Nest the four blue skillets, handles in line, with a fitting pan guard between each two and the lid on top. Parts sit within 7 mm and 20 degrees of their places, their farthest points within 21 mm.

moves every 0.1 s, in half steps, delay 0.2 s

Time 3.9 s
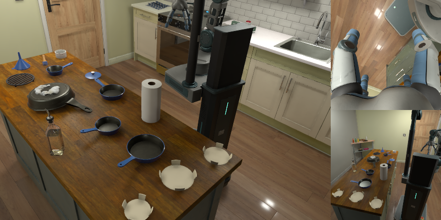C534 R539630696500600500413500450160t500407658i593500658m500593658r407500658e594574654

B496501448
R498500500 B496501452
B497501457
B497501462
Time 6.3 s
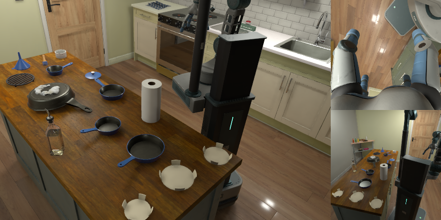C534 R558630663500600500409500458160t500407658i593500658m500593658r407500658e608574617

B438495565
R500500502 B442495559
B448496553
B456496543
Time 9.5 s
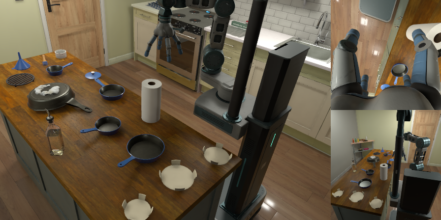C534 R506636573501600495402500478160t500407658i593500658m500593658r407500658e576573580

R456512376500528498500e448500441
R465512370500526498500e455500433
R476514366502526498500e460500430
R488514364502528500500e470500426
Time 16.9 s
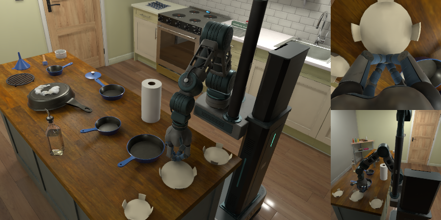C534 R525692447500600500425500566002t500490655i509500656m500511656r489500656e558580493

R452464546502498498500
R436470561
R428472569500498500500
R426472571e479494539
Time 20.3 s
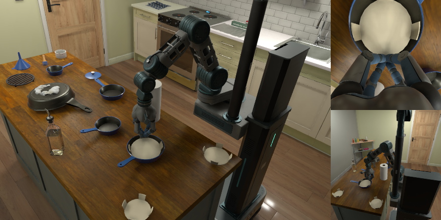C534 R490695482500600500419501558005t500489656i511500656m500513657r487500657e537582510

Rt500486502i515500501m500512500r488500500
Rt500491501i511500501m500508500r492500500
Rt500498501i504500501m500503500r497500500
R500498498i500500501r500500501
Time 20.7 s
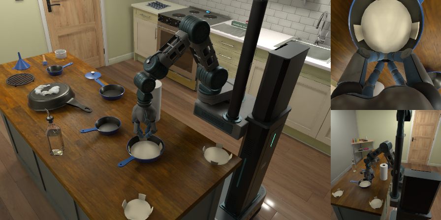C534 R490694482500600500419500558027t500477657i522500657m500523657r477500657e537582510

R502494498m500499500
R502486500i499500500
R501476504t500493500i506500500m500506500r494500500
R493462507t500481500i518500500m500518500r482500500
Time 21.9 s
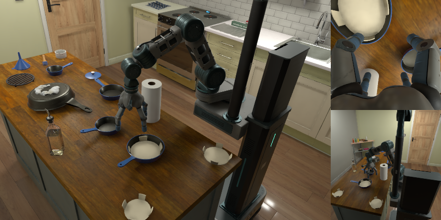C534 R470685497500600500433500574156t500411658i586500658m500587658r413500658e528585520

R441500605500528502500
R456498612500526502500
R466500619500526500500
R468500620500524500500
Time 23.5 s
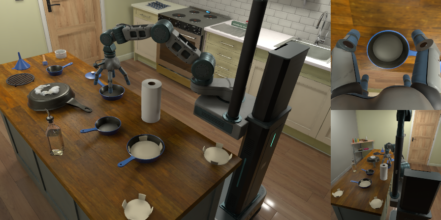C534 R439685583501600500495500600160t500408657i591500657m500592658r408500658e506603565

hold
R500512498
R498528500
R498544500
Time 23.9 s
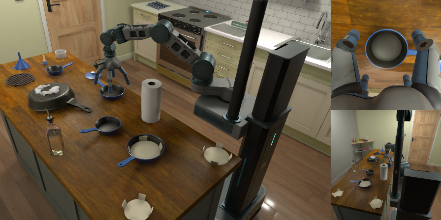C534 R439685583500600500494500600160t500408657i591500657m500592658r408500658e506603565

R498552500500502502500
R498546498
R498534498
R500518500
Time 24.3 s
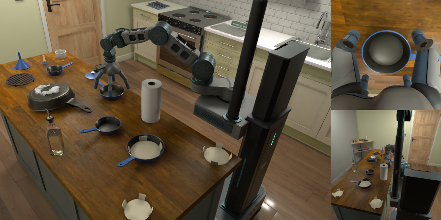C534 R438695583500600500495500600160t500408657i591500657m500592658r408500658e504607565

hold
hold
Rt500506500i494500500m500495500r505500500
Rt500512500i488500500m500489500r511500500
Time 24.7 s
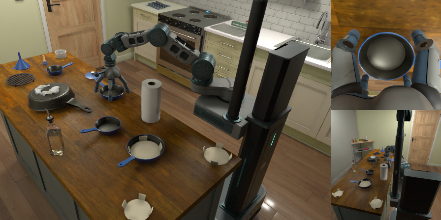C534 R438698583500600500495500600160t500408657i591500657m500592658r408500658e504608565

Rt500512500i488500500m500489500
Rt500512500i489500500m500490499r510500499
Rt500511500m500494500r510500499
Rt500501500i498500500m500499500r499500500
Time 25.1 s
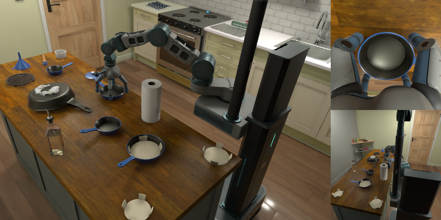C534 R438698583500600500495500600143t500420658i581500658m500582658r418500658e504608565

Rt500510502i482500503m500481504r516500504
Rt500522502i464500502m500463503r534500503
Rt500531500i452500498m500451499r547500499
hold
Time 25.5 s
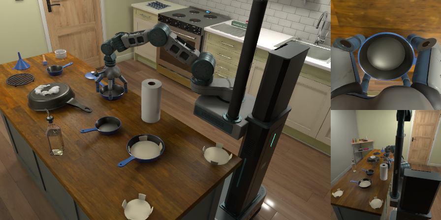C534 R438698583500600500495500600139t500423658i579500658m500581658r421500658e504608565

Rt500530500
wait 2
R500486500
R500474498500498500500
R498458488500490500500
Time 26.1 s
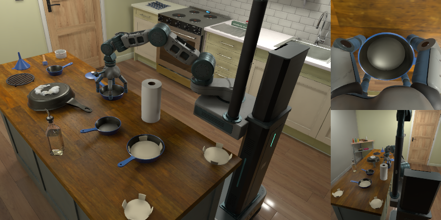C534 R438698583500600500495500600138t500424657i578500658m500580658r421500658e504607565

R499450472500478500500
R496452446500460500500
R493464424500444500500e505484452
R493472412500434500500
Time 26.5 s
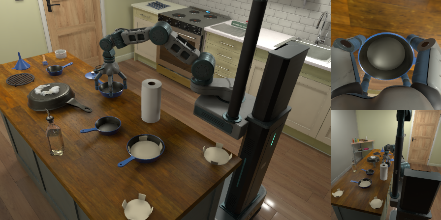C534 R437690577500600500478500598138t500424657i578500658m500581658r421500658e505604562

R492474408500432502500
R494474407500430502500i453501498r545501499
R494472407500430500500i453501498r545501499
R492472406500432500500i453501498r545501499
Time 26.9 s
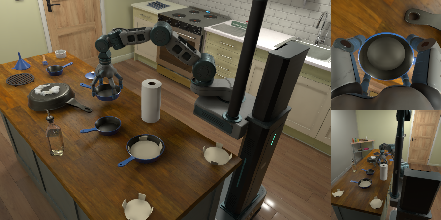C534 R436685557500600500433500574138t500424657i578500658m500581658r421500658e506601551

R493474410500434502500i453502498r546502499
R495476420500440502500i453502498r546502499
R495478434500450500500i453502498r546502499
R495484454500464500500i453502498r545502499
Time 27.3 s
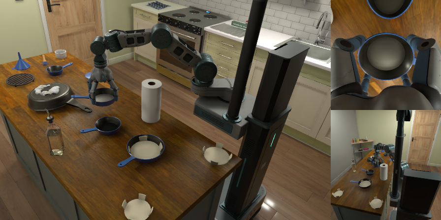C534 R434680538500600500405500533138t500424657i578500658m500581658r421500658e505602542

R499488472500478500500i453502498r545502499
Ri453502498r545502499
Ri454502498r545502499
Ri454502498r545502499
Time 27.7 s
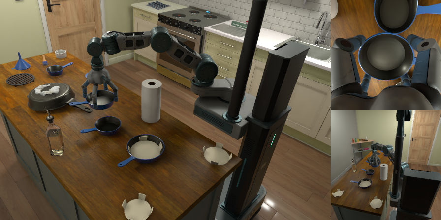C534 R433678530501600501401501514138t500424657i578500658m500581658r421500658e504604538

R500494500498500502500i454502498r545502499
Ri454502498r545502499
Ri454502498r545503499
Ri454503498r545503499
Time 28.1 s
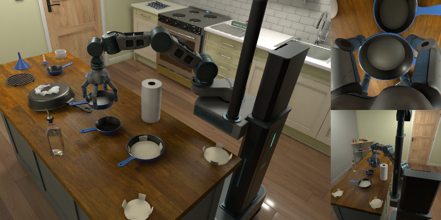C534 R433679530500600500401500514138t500424657i578500658m500581658r421500658e504604539

Ri454503498r545503499
Ri454503498r545503499
R502494502i454503498r545503499
Ri454503498r545503499
Ri454503498r545503499
Ri454503498r545503499
Ri454503498r545503499
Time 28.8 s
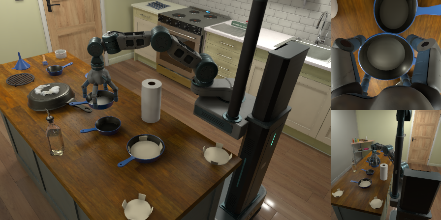C534 R433679531500600500401500514138t500424657i578500658m500581658r421500658e505603539

Ri454503498r545503499 B498500500
Ri454503498r545503499 B491500500
Ri454503498r545504499 B480500500
Ri454504498r545504499 B470500500
Ri454504498r545504499 B462500500
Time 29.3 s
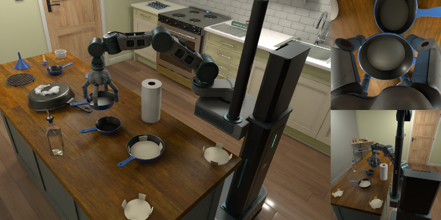C534 R436679528500600500401500514138t500424657i578500658m500581658r421500658e508604536

Ri454504498r545504499 B454500500
Ri454504498r545504499 B447500500
Ri454504498r545504499 B441500501
Ri454504498r545504499 B437500501
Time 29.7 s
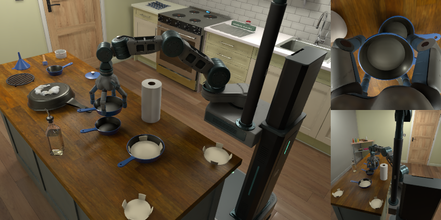C534 R450679513500600500401500514138t500424657i578500658m500581658r421500658e521603521

Ri454504498r545504499 B435500501
Ri454504498r545504499 B435500500
Ri454504498r545504499 B435500500
Ri454504498r545504499 B438500500
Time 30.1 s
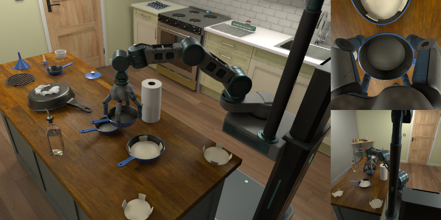C534 R470678491500600500401500514138t500424657i578500658m500581658r421500658e541603500

Ri454504498r545504499 B442500501
Ri454504498r545504499 B447500501
Ri454504498r545504499 B454500500
Ri454504498r545504499 B463500500
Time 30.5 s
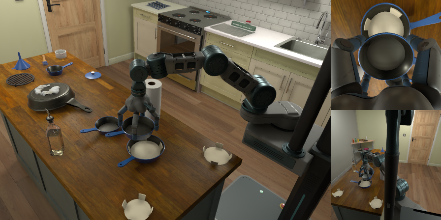C534 R488678472500600500401500514138t500424657i578500658m500581658r421500658e560603481

Ri454504498r545505499 B472500500
Ri454504498r545505499 B481500500
Ri454505498r545505499 B491500500
Ri454505498r545505499
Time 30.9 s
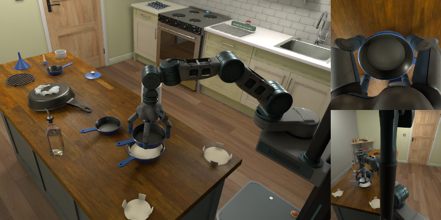C534 R498678462500600500401500514138t500424657i578500658m500581658r421500658e569603471

Ri454505498r545505499
Ri454505498r545505499
Ri454505498r545505499
Ri454505498r545505499
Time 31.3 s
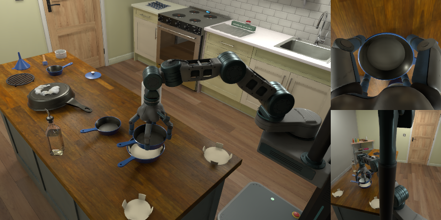C534 R498679462500600500401500514138t500424657i578500658m500581658r421500658e569603471

Ri454505498r545505499
Ri454505498r545505499
Ri454505498r545505499
Ri454505498r545505499
Ri454505498r545505499
R500496502500498500500t500529501i454505498r545505499
R496502503500490500500i454505498r545505499
R489510508498482502500i454505498r545505499
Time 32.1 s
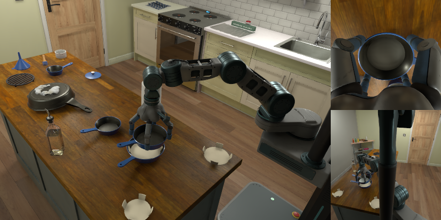C534 R498679462500600500401500514138t500424657i578500658m500581658r421500658e569604471

R482522514498470502500i454505498r545505499
R479528516500462500500i454505498r545505499
R482522512500468500500i454505498r545505499
R489512506500480502500i454505498r545505499
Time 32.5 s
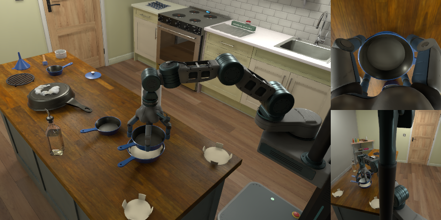C534 R495683464500600500400500496138t500424657i578500658m500581658r421500658e565609472

Ri454505498r545505499
Ri454505498r545506499
R500494500i454505498r545506499
Ri454505498r545506499
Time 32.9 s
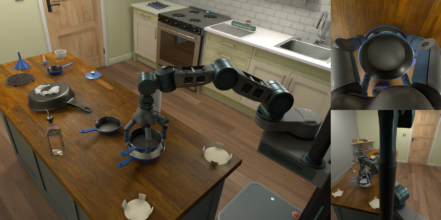C534 R493686466500600500401500483138t500424657i578500658m500581658r421500658e564612473

Ri454506498r545506499
R502498500498500500500i454506498r545506499
R504508499i454506498r545506499
R504518501i454506498r545506499
R502522502i454506498r545506499
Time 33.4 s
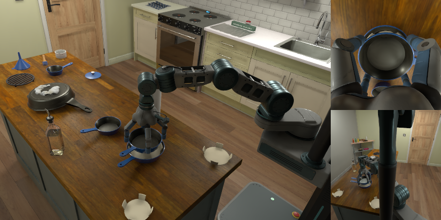C534 R493687465500600500401500483138t500424657i578500658m500581658r421500658e564612473

R502522500t500528501i454506498r545506499
R502520500i454506498r545506499
R502512500i454506498r545506499
R500502502i454506498m500451499r545506499
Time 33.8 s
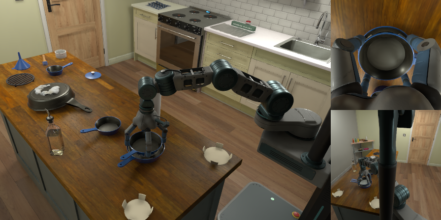C534 R493693465500600500401500483138t500424657i578500658m500581658r421500658e564613473

Ri454506498r545506499
R502494500i454506498m500452499r545506499
Ri454506498r545506499
R502498500t500518502i470504501m500468502r529504502
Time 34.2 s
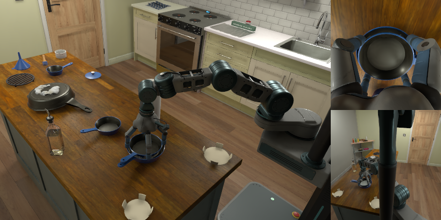C534 R493695466500600500401500483138t500424657i578500658m500580658r421500658e564613473

Rt500504500i493501501m500493501r507501501
Rt500499500i502500500m500502500r498500500
Rt500497500i503500500m500503500r497500500
hold
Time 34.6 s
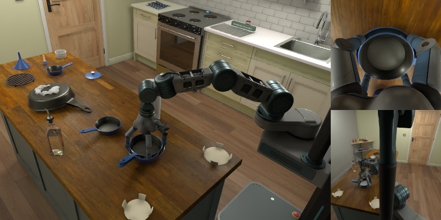C534 R493695465500600500401500483141t500422657i580500658m500582658r420500658e564613473

hold
R500502500500500498500t500492500i506500500m500505500r494500500
R500502500m500503500r496500500
Ri505500500r496500499
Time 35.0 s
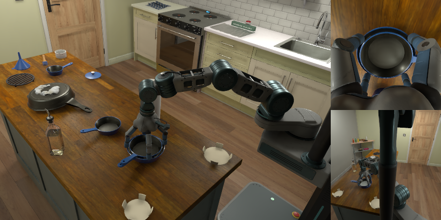C534 R493694466500600500401500483148t500418657i583500658m500585658r416500658e563614473

Rm500501500
R500498500
R500492500
R500482500
R502470500
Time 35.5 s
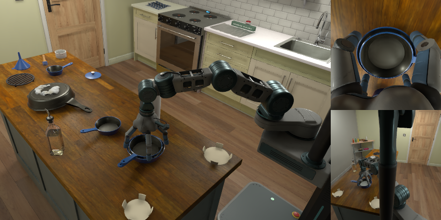C534 R493694466500600500401500483157t500412657i588500658m500588658r413500657e563614473

R506464501t500509500i492500500m500492500r509500500
R518468501500498500500t500513500i488500500m500488500r512500500
R533480502500496500500t500512500i489500500m500489500r512500500
R549490503500494500500t500512500i489500500m500489500r512500500
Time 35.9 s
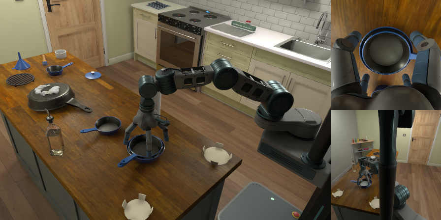C534 R494688466500600500401500483148t500417658i584500658m500584658r417500658e566609474

R564496504500492500500t500512500i489500500m500489500r512500500
R576500504500492500500t500512500i489500500m500489500r512500500
R584500502500490498500t500512500i489500500m500489500r512500500
R588502503500490498500t500512500i489500500m500489500r512500500
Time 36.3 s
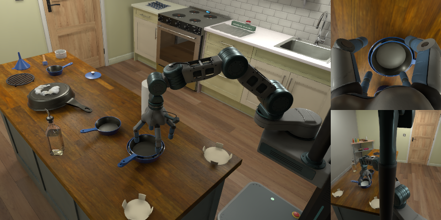C534 R506686466499600500402499478118t500433657i570500658m500570658r432500658e575595475

R590502503500490498500t500512500i489500500m500489500r512500500
R590502503502490498500t500512500i489500500m500489500r512500500
R590502503502490498500t500512500i488500500m500489500r512500500
R589502505500492498500t500512500i488500500m500488500r512500500
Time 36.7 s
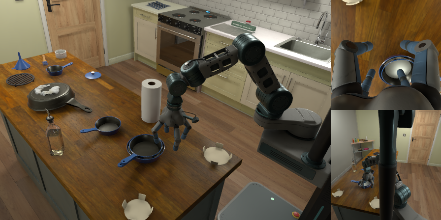C534 R524687466499600499404499471091t500448658i557500658m500558658r445500658e588584477

R587500506500492498500t500512500i488500500m500488500r512500500
R584500502500490498500t500512500i487500500m500487500r513500500
R576502502500490498500t500511500i487500500m500487500r513500500
R564502502500494498500t500505500i487500500m500487500r511500500
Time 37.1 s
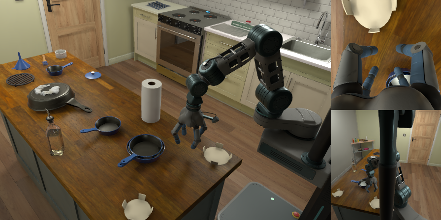C534 R543687467499600500407499464062t500463658i544500658m500544658r459500658e602577479

R547500503500496498500t500504500i494500500m500494500r506500500
R531500502502496498500i494500500m500493500r504500500
R518500501t500503499i496500498m500496498r504500498
Rt500501500i497500500m500496500r501500500
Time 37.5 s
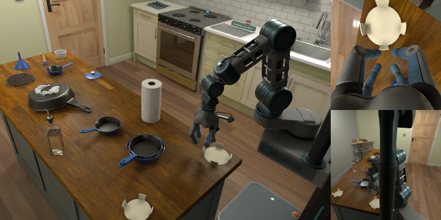C534 R556687467499600499408499460041t500471658i531500658m500532658r471500658e610575481

Ri498500500m500498500
hold
hold
R500514500
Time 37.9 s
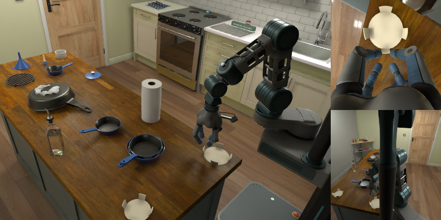C534 R557687467500600500409500459036t500473658i528500658m500528658r472500658e610575481

R500530500
R500546500
R500552500t500505500i494500500m500494500r506500500
R500548502
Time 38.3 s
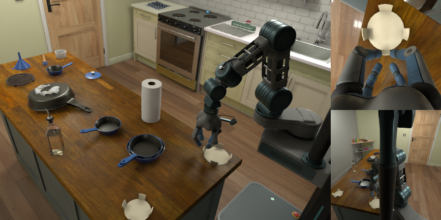C534 R557693467500600500409500459036t500473658i527500658m500528658r472500658e606576480

R500536502t500506500i494500500m500494500r506500500
R500518500t500506500i494500500m500494500r506500500
Rt500505500i494500500m500494500r506500500
Rt500506500i494500500m500494500r506500500
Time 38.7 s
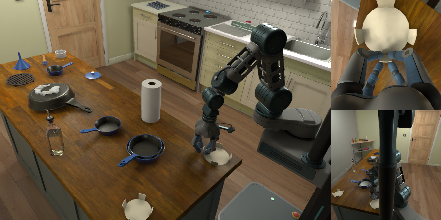C534 R557701467500600500409500459022t500480658i521500658m500521658r479500658e599578478

Rt500506500i494500500m500494500r506500500
Rt500506500i494500500m500494500r506500500
Rt500506500i494500500m500494500r506500500
Rt500505497i492500496m500492496r508500496
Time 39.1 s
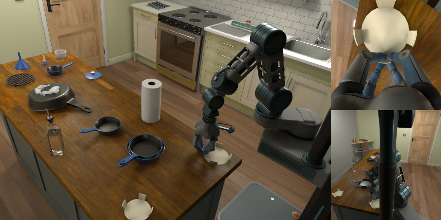C534 R557701467500600500409500459010t500486658i515500658m500515658r485500658e599578478

Rt500514491i478500486m500478486r522500486
Rt500522485i467500475m500467475r533500475
Rt500524483i465500472m500465472r535500472
R500498502t500523484i466500473m500466473r535500473
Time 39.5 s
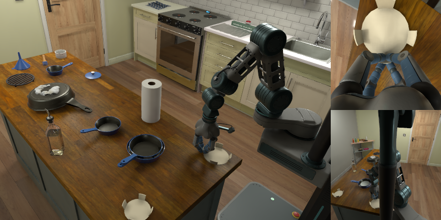C534 R557701467500600500409500459005t500488657i512500657m500512657r488500657e599578478

R500488502t500522485
R498474502
R498454498500502502500m500467474
R494440491500508502500e544484498
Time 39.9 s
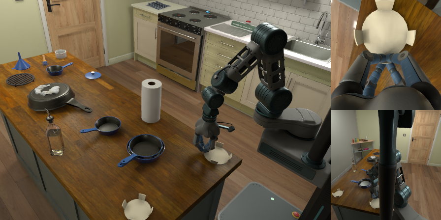C534 R557698467501600500409501460002t500490656i511500657m500511656r489500657e602577479

R484446469500522502500
R473460444500540500500
R461468426500558500500
R455468413500570500500
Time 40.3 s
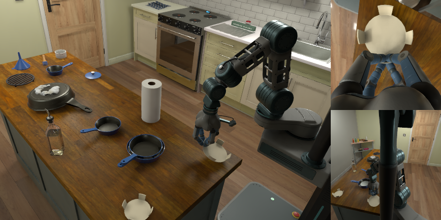C534 R554687461500600500403500476002t500490655i511500657m500510656r489500656e607575476

R452468407500574500500
R452470407500574500500
R458474419500566500500
R467478433500554500500
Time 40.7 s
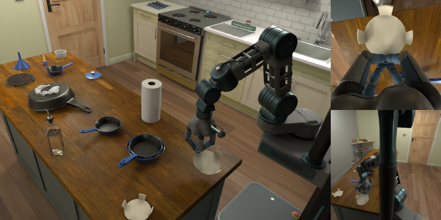C534 R544680442500600500404500529002t500490655i511500657m500510656r489500656e602578463

R477484454498538500500
R484490470498524500500
R493494487500512500500
hold
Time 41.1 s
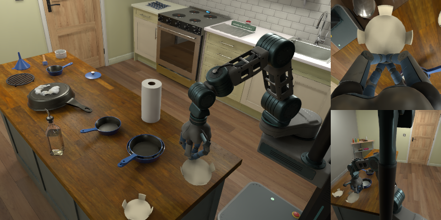C534 R538676431501600500418501557002t500490655i511500657m500510656r489500656e598580456

hold
hold
Rt500520487
hold
